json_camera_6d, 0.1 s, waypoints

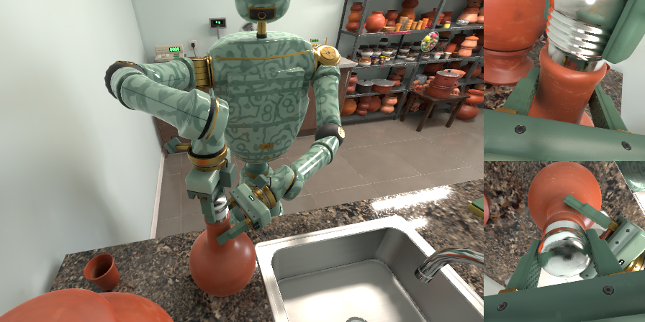R -57 97 493, 3 80 60, 26 -58 77, 52. L -61 157 534, -83 48 -27, -52 -50 69, 57. Camera 655, -3 -80 -60
{"right": {"position": [-0.057, 0.097, 0.493], "rotation": [-0.964, -0.135, 0.229, 0.265, -0.585, 0.767], "gripper": 0.052}, "left": {"position": [-0.061, 0.157, 0.534], "rotation": [-0.199, -0.716, -0.669, -0.515, -0.504, 0.693], "gripper": 0.057}}

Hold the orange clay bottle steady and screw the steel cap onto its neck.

{"right": {"position": [-0.056, 0.098, 0.493], "rotation": [-0.854, -0.291, 0.431, 0.520, -0.524, 0.675], "gripper": 0.042}, "left": {"position": [-0.059, 0.158, 0.534], "rotation": [-0.201, -0.715, -0.670, -0.516, -0.504, 0.693], "gripper": 0.047}}
